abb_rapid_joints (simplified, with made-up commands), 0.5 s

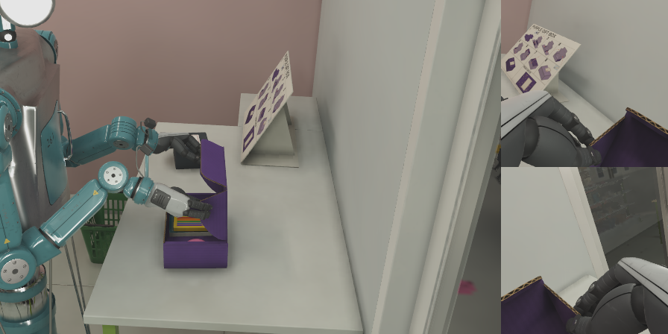R joints 4 6 -31 127 -39 -70 110, 489 -119 177, 75 44 -49, 51 -86 1, 0, tips 18 38 124, 21 52 125, 6 51 125. L joints 3 3 -30 127 -40 -67 108, 489 114 178, 75 -44 -49, -51 -86 -1, 0, tips 16 -41 124, 20 -54 125, 2 -51 124. Torso joints 320. Base. Camera 442 -1317 933, 11 87 -47, 99 -10 5
T_ROB_R: MoveAbsJ [4.4,6.2,-31.5,127.1,-39.0,-69.5,110.5], v10, fine, tool0;
T_ROB_R: g_MoveTo 0.0;
T_ROB_R: Set_thumb [17.7,38.0,124.1];
T_ROB_R: Set_index [20.8,51.7,125.4];
T_ROB_R: Set_middle [6.0,50.7,125.0];
T_ROB_L: MoveAbsJ [2.8,3.1,-29.8,126.7,-39.8,-66.9,108.1], v10, fine, tool0;
T_ROB_L: g_MoveTo 0.0;
T_ROB_L: Set_thumb [16.4,-40.7,124.5];
T_ROB_L: Set_index [20.2,-54.0,125.2];
T_ROB_L: Set_middle [1.7,-51.4,123.9];
Set_torso [320.1];
Set_base [0.0,0.0,0.0];

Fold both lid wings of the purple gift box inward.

T_ROB_R: MoveAbsJ [-2.3,9.6,-39.2,123.4,-54.3,-64.2,130.6], v100, fine, tool0;
T_ROB_R: g_MoveTo 0.2;
T_ROB_R: Set_thumb [19.3,71.9,106.9];
T_ROB_R: Set_index [19.0,28.5,113.4];
T_ROB_R: Set_middle [5.1,39.6,119.0];
T_ROB_L: MoveAbsJ [-1.7,9.9,-39.8,122.9,-54.3,-64.4,131.6], v100, fine, tool0;
T_ROB_L: Set_thumb [20.2,-75.1,105.8];
T_ROB_L: Set_index [19.0,-32.3,113.5];
T_ROB_L: Set_middle [4.7,-41.6,118.5];
Set_base [0.1,0.1,0.0];
